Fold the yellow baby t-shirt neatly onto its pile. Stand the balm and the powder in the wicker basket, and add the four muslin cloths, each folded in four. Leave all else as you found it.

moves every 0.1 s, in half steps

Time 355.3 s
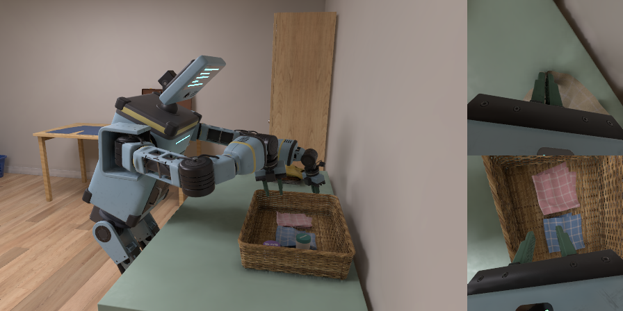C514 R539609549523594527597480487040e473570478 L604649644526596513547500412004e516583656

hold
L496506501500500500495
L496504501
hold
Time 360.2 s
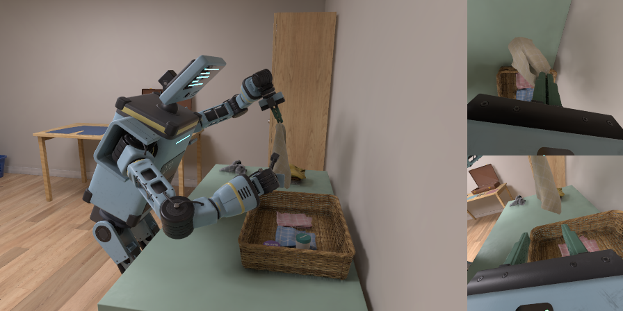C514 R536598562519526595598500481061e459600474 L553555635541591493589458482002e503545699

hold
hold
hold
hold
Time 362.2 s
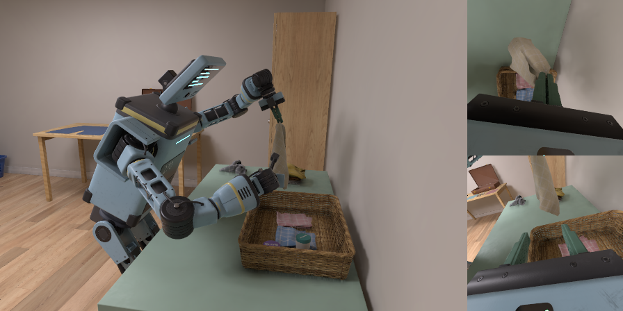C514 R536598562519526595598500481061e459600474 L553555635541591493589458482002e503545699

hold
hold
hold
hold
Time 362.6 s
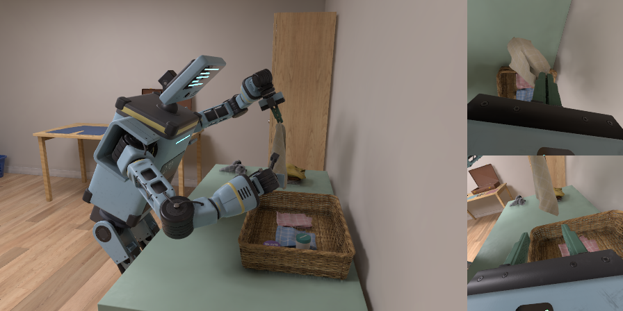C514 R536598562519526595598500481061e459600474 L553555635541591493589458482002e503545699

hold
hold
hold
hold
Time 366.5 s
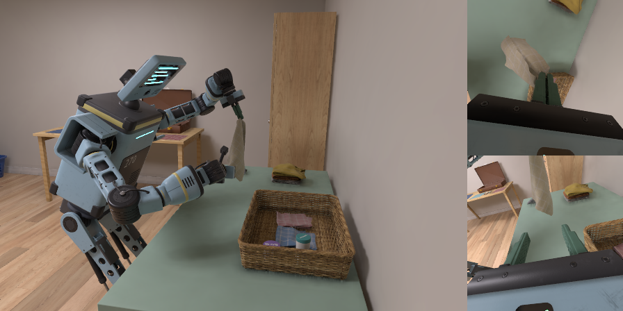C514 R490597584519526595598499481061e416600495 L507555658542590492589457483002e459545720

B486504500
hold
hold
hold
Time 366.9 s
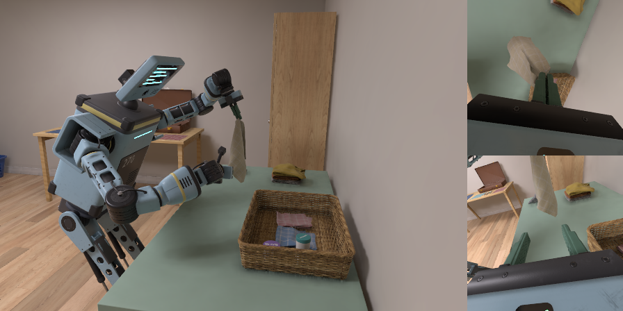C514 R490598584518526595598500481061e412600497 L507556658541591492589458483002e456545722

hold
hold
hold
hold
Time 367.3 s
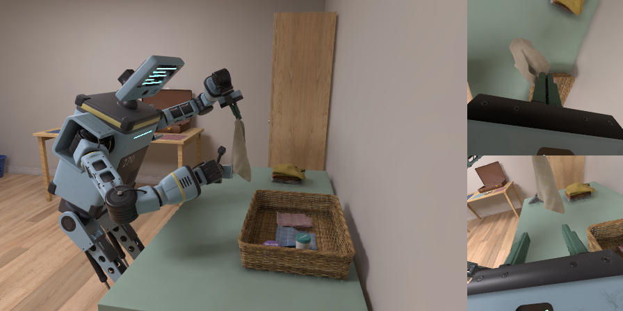C514 R489598585518526595598500481061e412600497 L506555658541591492589458483002e456545722

hold
hold
hold
hold
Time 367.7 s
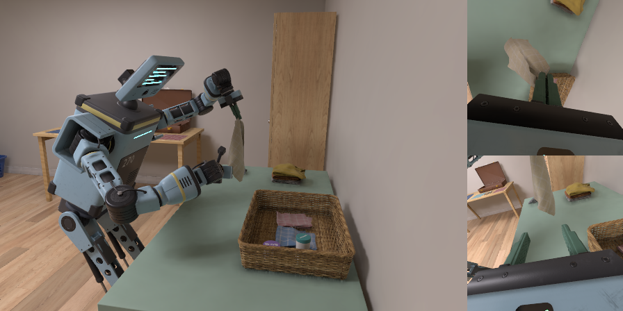C514 R489598585518526595598500481061e412600497 L506555658541591492589458483002e456545722

hold
hold
hold
hold
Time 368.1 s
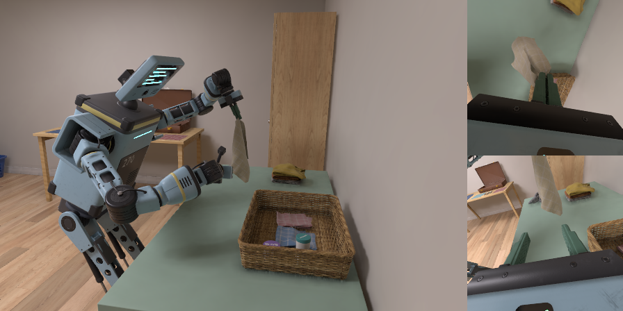C514 R489598585518526595598500481061e412600497 L506555658541591492589458483002e456545722

hold
hold
hold
hold
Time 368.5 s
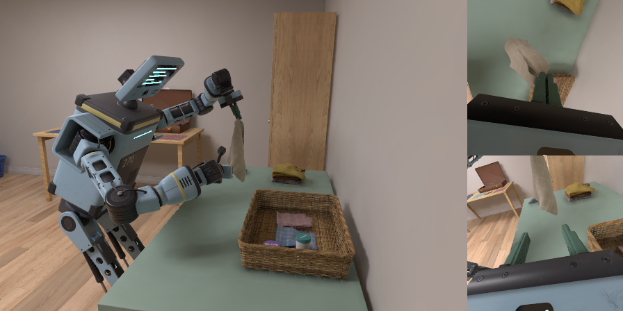C514 R489598585518526595598500481061e412600497 L506555658541591492589458483002e456545722

hold
hold
hold
R496500501500504500500 L499498496496488503500e498490498
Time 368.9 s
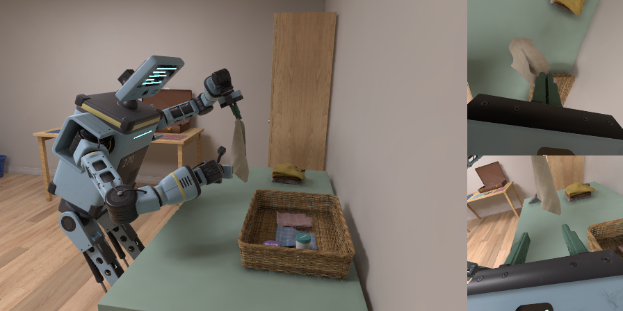C514 R489598585519526595598500481061e412600497 L506555658541591492589458484002e456545722

R492502502502506500497 L498498490491476504500e495480497
R490502502502508500500 L496496489489470504500e498480492
R490502502502508500500 L496496489489470504500
R490502502502508500500 L498498488489470504500
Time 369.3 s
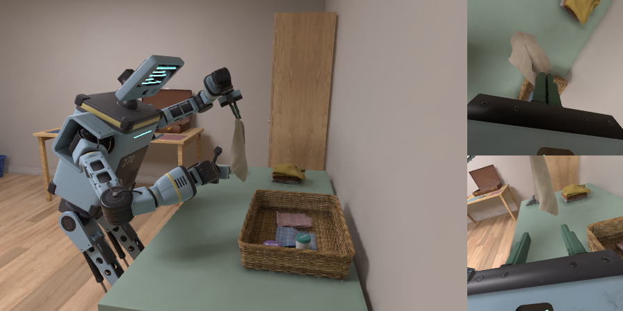C514 R487598585524525594597500475058e409600494 L505555655540591493592460507002e455542720

R490504502502508500500 L498500488489470506500
R492502502502510498500 L498496488489470506500
R490502502504510499497 L498496488489470504500e500484490
R490502502504508499500 L498498488489470504500e497484495
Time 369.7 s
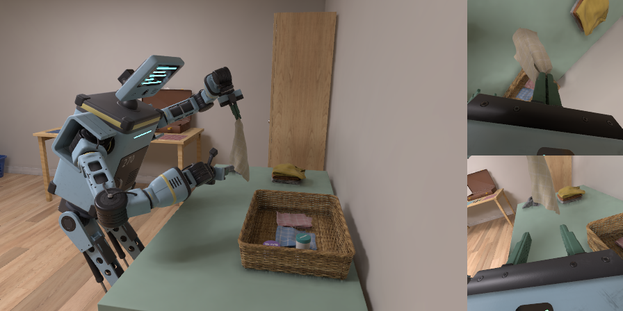C514 R485599586531522592595500468055e406601492 L505554653538592495589465530002e456540718

R490500500502508500500 L496498489489472504500
R492502502502508500500 L498498488489472504500
R492502502502508500500 L498498488489470504500e500486490
R492504502502508500500 L497498486489470506500
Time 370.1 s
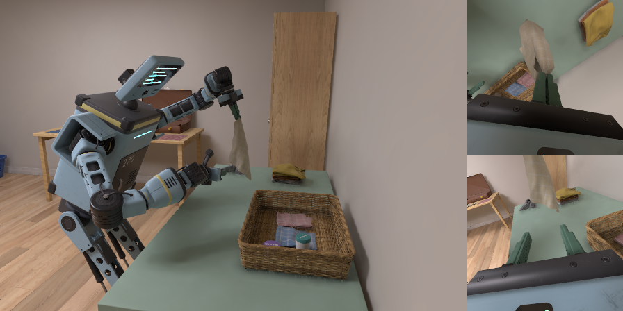C514 R484599586537521591593500463055e403601490 L505554650536593495581472552002e457538716

R492502502502510498497 L495496487489470506500
R490502502502510500497 L497498486489470504500
R492500500502508500500 L497498486489472504500
R492502502502508500500 L497498486489472504500
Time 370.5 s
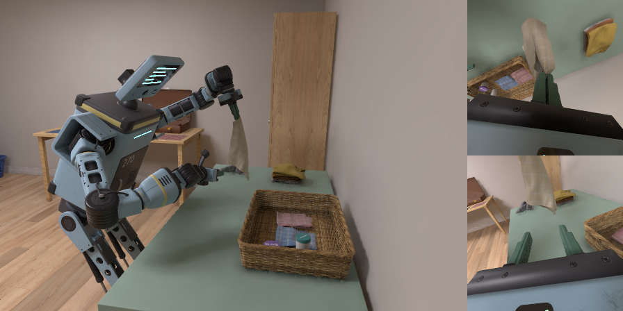C514 R482599586543520588590500457052e400600488 L504553647533594495568480570002e457537713

R492504502502508500500 L497498486491470504500
R492502500502508500500 L497500486489470504500
R492502500502508500500 L497498484489470506500
R492502502502508498500 L497498484489470506500e502492487
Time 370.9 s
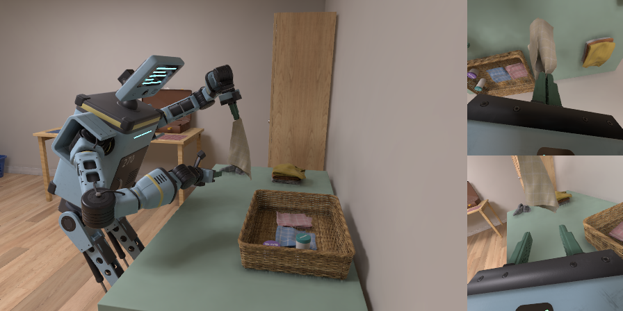C514 R480600586548518586587500451052e398598486 L503553644531595495552488585002e459536710

R492502502502510498497 L497498484489470504500e498486490
R492502502502510500500 L497498486491470504500e496486493
R492502502502510500500 L497498486493470504500e494480491
R492504502502510500500e493496495 L499500486493468504500e496480489
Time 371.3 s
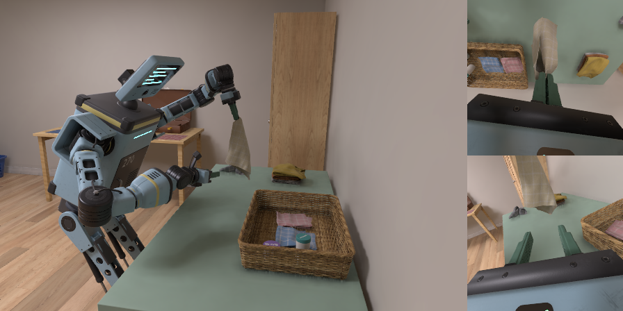C514 R478601586555516582583500445049e396596484 L503553641530595495531495595002e458532708

R493502504502510498500e492506500 L499498486491466504500
R491500506502510498500e489524506 L497498484491466504500
R491502508502510500500e486540513 L497500484493468504500
R493502507500510500497e487546517 L499500484493468504500
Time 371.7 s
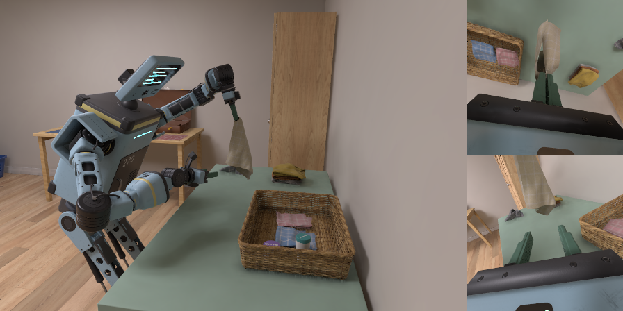C514 R477601588560515578579500439048e394601485 L502552638528596496507502600002e458530704

R495500505502512498500e485548519 L499498484491468504500
R495502507502512498500 L499498484491468504500
R495502507502510498500 L499498484493468504500
R494502509502510498500 L499498484493468504500
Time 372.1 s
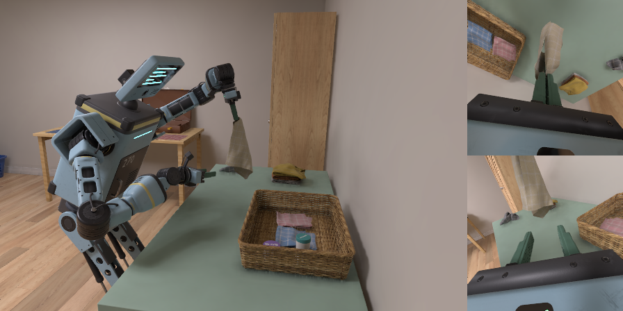C514 R475601589567513573574499433046e391610490 L502552634526596497482508598002e459529701

R493502507502512498500 L499500484493466504500
R496502509502512498497 L499500484491466504500
R496500511502510498500 L498498482491468504500
R494500511502510500500 L498498482491468504500
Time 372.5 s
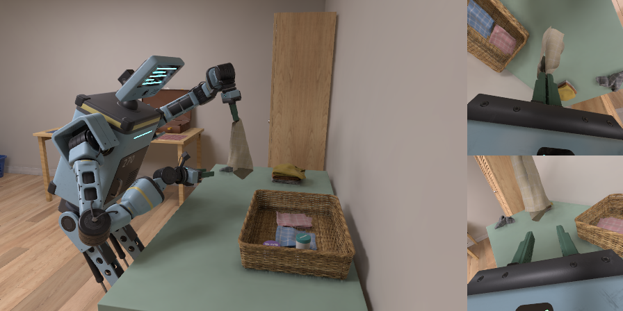C514 R474602591573512568568499427043e388620496 L502552631524597497459513590002e459528697

R494502509502510500500e485546540 L498500482493468504500e499490484
R494502511502510498500e482548544 L498500482493468504500e498488482
R494502511502510498500e483546546 L498498482493468504500
R496502511502512498500e483544548 L500500482491468504500
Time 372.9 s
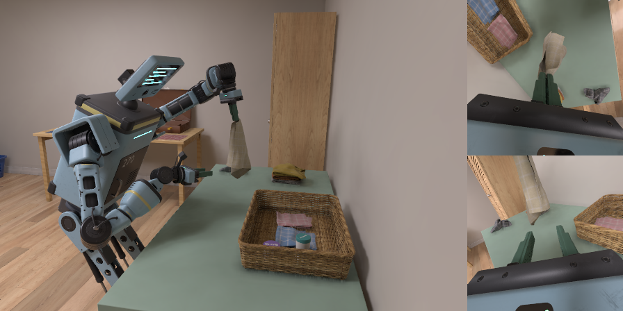C514 R473602593578510562562500422043e385629505 L502552627522597497438517577002e459527693

R496502511502512498497e482544553 L500500482491466504500
R494500511502510498500e478546562 L500498482491466504500
R494500511502510498500e474544566 L498498482493470504500
Re483528546 L498500488496482501500
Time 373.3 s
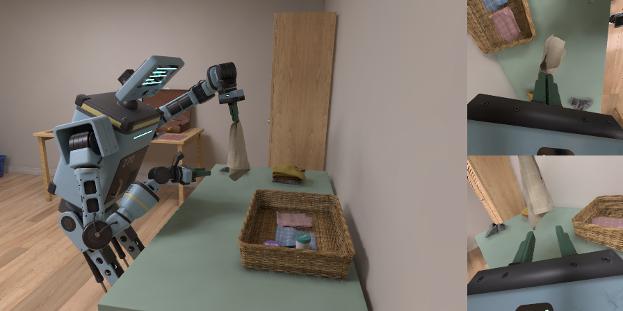C514 R472603595582508556556500417040e381639517 L501551623520598496422519559002e460526690

hold
hold
hold
hold
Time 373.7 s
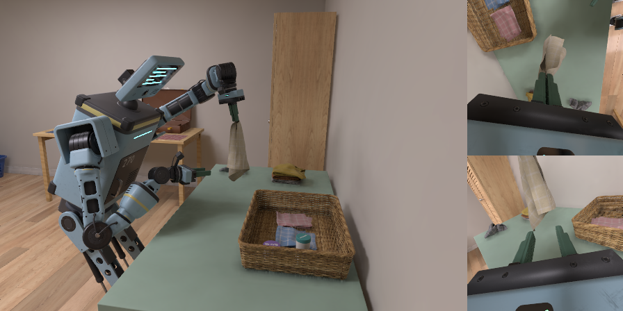C514 R472603595583508556556500417040e380640519 L502551623521598496421519558002e459526689

hold
hold
hold
hold
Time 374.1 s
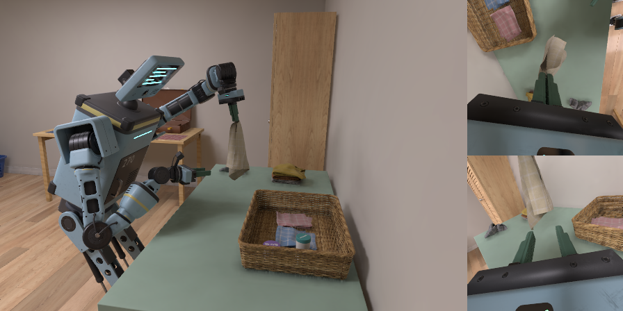C514 R472603595583508556556500417040e380640519 L501551623521598496421519559002e459526689

hold
hold
hold
hold
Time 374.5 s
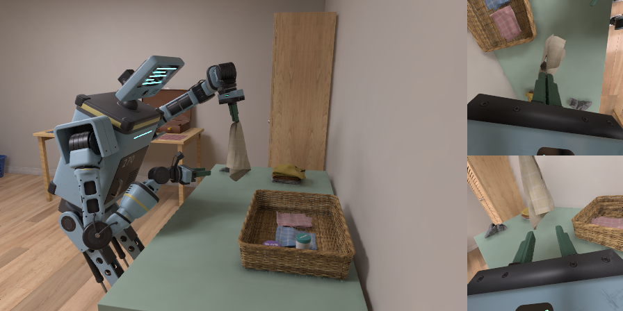C514 R472603595583508556556500417040e380640519 L501551623521598496421519559002e459526689

hold
hold
hold
hold
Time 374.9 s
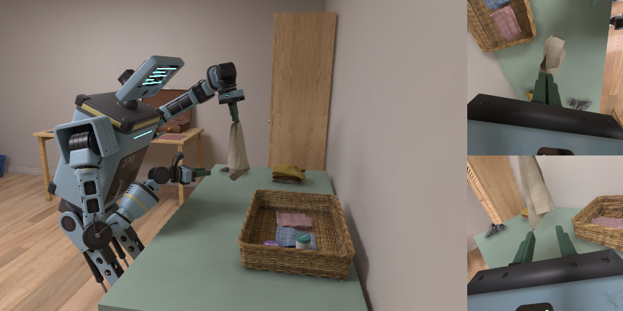C514 R472603595583508556556500417040e380640519 L501551623521598496421519559002e459526689

hold
hold
hold
hold
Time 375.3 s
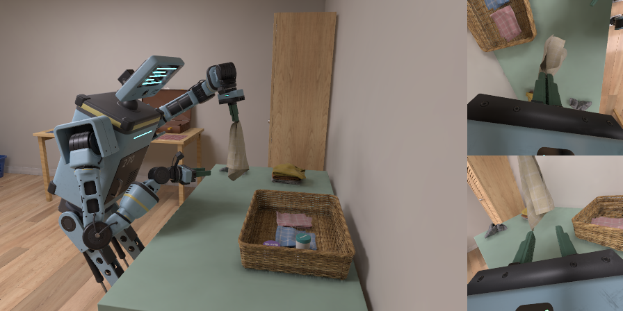C514 R472603595583508556556500417040e380640519 L501551623521598496421519559002e459526689

hold
hold
hold
hold
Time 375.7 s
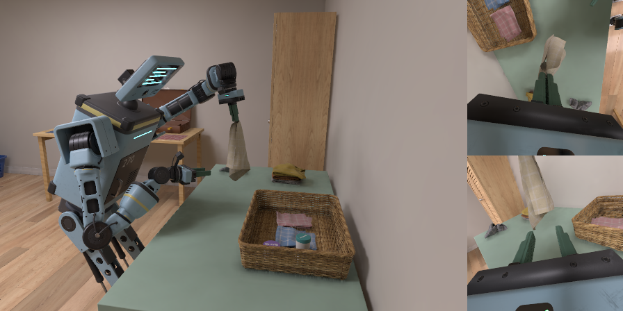C514 R472603595583508556556500417040e380640519 L501551623521598496421519559002e459526689

hold
hold
hold
R516494497496498501497e518496500 L495500495500492502500
R532488496492494500500e536490497 L488500492500484502500
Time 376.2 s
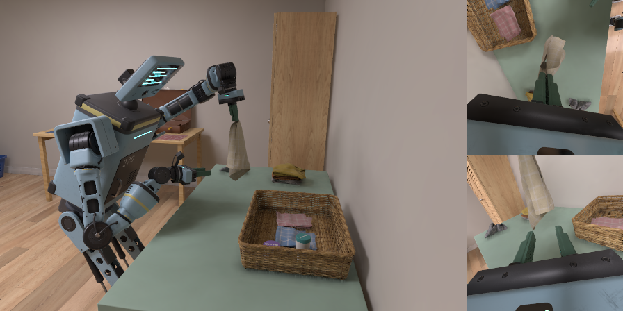C514 R473602595582509556556499417037e381640519 L501551622520598496420519557002e459526689

R540486494489492498496e546480487 L488500490500482500500
R536486497491492498492 L488500490500484500500
R535488499491492498500 L488500490500484500500
R533490500489492496497 L488500492500482500500
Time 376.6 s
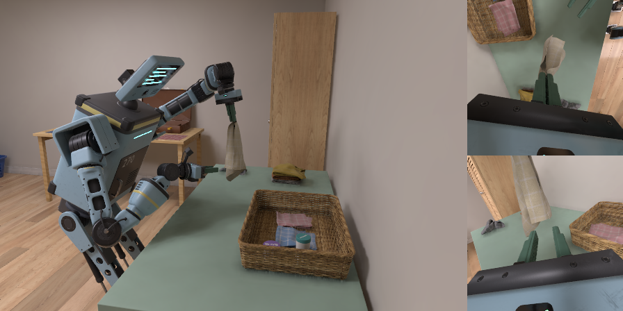C514 R481599595579512560561493421029e391635516 L498551620521598499413519546002e459524687

R531492500489492498500 L489500494500482500500
R527492501489492498496 L491500494500484500500
R525494503491492498500 L493500495500484500500
R523496504491492498496 L493500497500482500500
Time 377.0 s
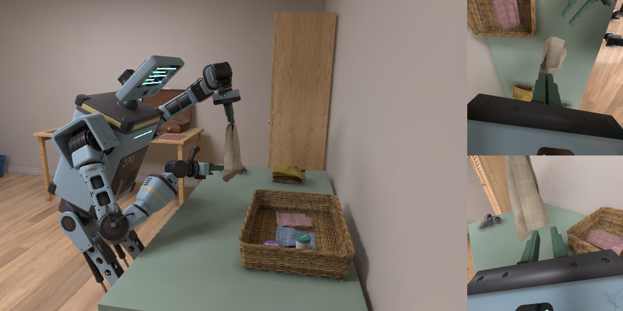C514 R487597595575515564566486426022e399629513 L496551619521598502408519535002e459523685

R521498504489492498500 L496500499500482500500
R518500507489492498500 L498500498500484500500
R518500507 L500500500500490500500
R518500507 L500500500
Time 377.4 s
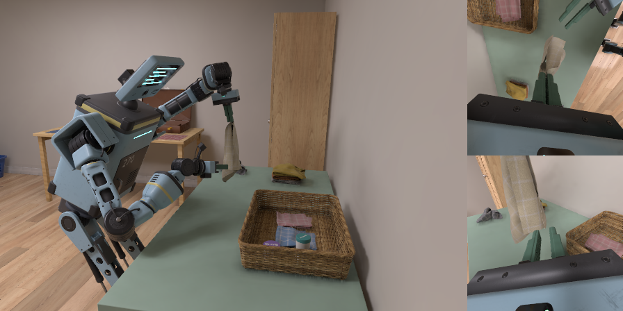C514 R491597596572518567569480430018e404624511 L496551619520598504405519525002e458523684

R514502511
R513504514
R513504516
R511504514
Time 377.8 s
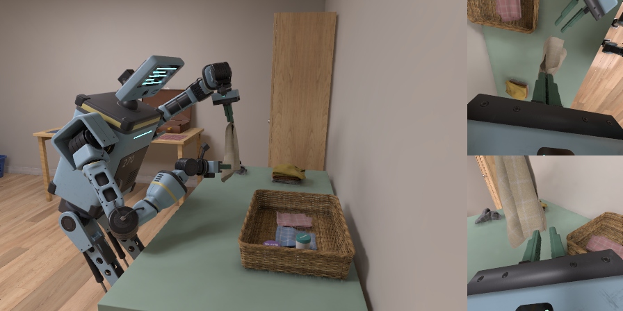C514 R495598599572518567569480430018e407624514 L496551619520598504405519525002e458523684

R506504509
hold
R500500500
hold
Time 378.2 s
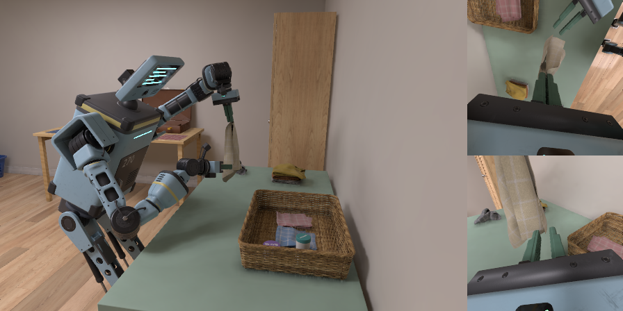C514 R495598600572518567569480430018e407625515 L496551619520598504405519525002e458523684

hold
hold
hold
hold
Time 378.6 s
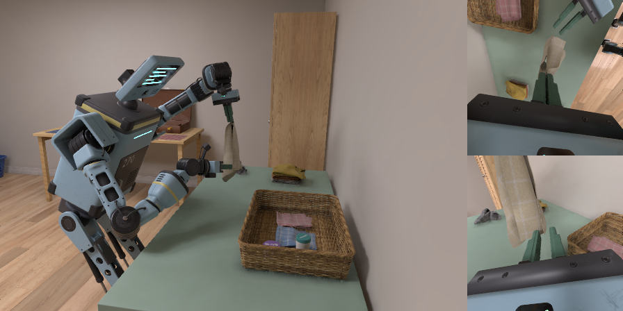C514 R495598600572518567569480430018e407625515 L496551619520598504405519525002e458523684

hold
hold
hold
hold
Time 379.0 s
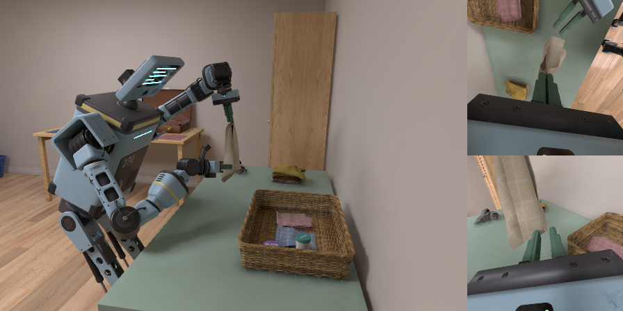C514 R495598600572518567569480430018e407625515 L496551619520598504405519525002e458523684

hold
hold
hold
hold
hold
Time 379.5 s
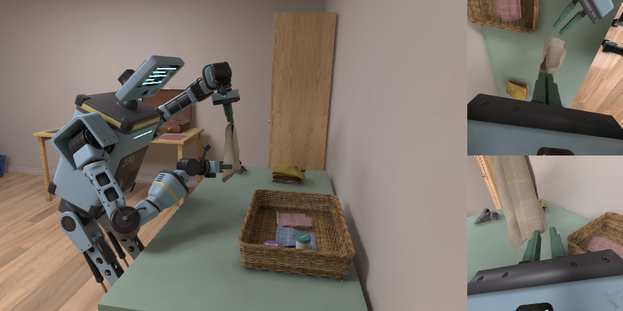C514 R495598600572518567569480430018e407625515 L496551619520598504405519525002e458523684

hold
hold
hold
hold
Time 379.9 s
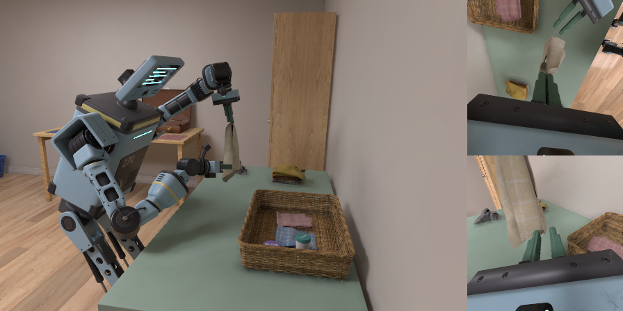C514 R495598600572518567569480430018e407625515 L496551619520598504405519525002e458523684

hold
hold
R507502505e507494496
R512502508e511492502
R514502509e512496508
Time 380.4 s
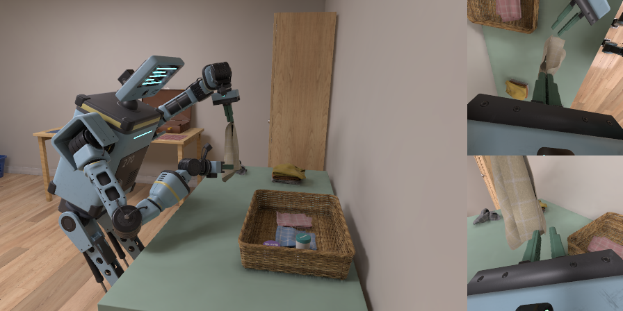C514 R497598601572518567569480430018e408624515 L496551619520598504405519525002e458523684

R514500511e510498510
R514504509e510500510
R512502510e508500511
R510504510e508500511
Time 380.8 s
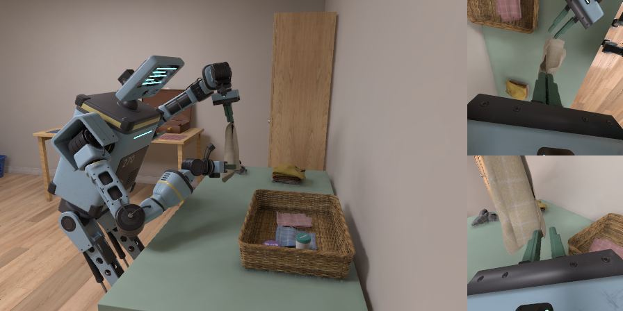C514 R500599604572518567569480430018e411624517 L496551619520598504405519525002e458523684

R512502510e508500511
R512502510e508500511
R512502510e508500511
R510502510e508500509
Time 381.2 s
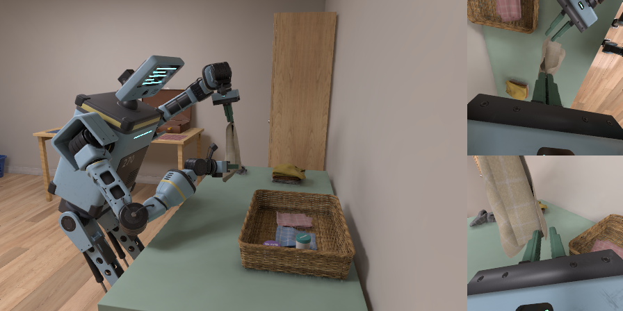C514 R502600606572518567569480430018e413624520 L496551619520598504405519525002e458523684

R510504508e506500509
R510502508e506500509
R510502508e506500509
hold
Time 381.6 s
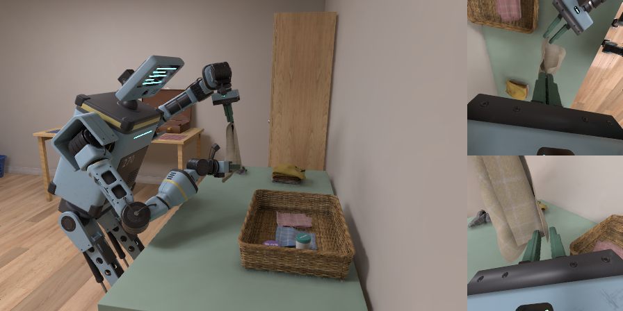C514 R504600608572518567569480430018e414623522 L496552619520598504405519525002e458523684

hold
hold
hold
hold
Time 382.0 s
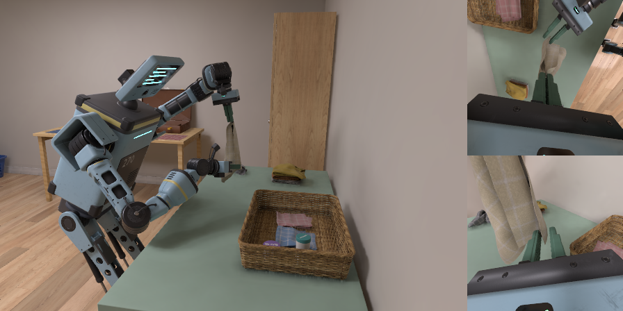C514 R504600608572518567569480430018e414623522 L496551619520598504405519525002e458523684

hold
hold
hold
hold
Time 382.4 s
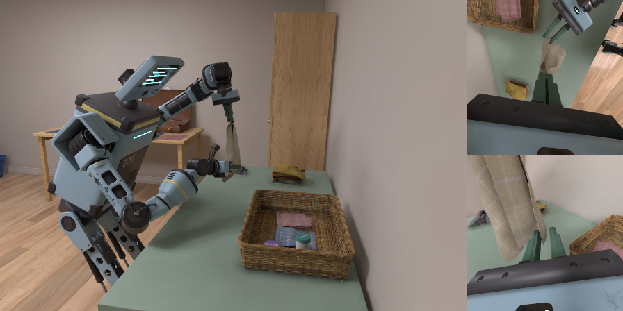C514 R504600608572518567569480430018e414623522 L496551619520598504405519525002e458523684

hold
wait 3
R500500502500500498494
R501500504500500498490
hold
